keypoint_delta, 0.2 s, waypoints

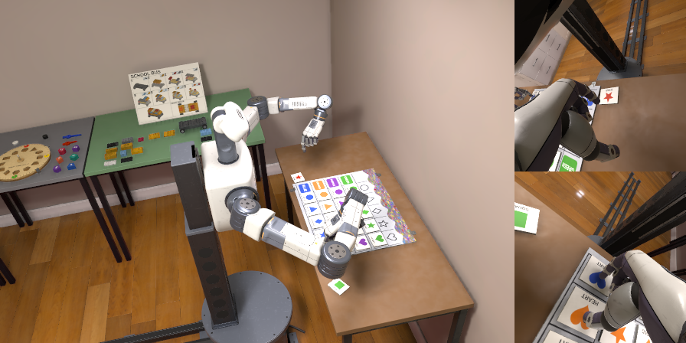R 160 1436 1281, 12 99 2, -98 12 -16, 40, tips 15 9 124, 15 84 125, 6 44 74, -10 40 66, -21 39 59. L 106 1349 1840, 0 100 0, 70 0 72, 50, tips 15 -2 125, 15 -91 125, 6 -43 74, -10 -40 66, -21 -39 59. Base. Camera 1474, -7 63 78, 99 11 0

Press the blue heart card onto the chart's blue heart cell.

R505489490509499493489501501t500493500i500507500m500500500r500500501l500500500 L500500500496500497503500504t500499499i500500500m500500500r500500500l500500500 B500500500
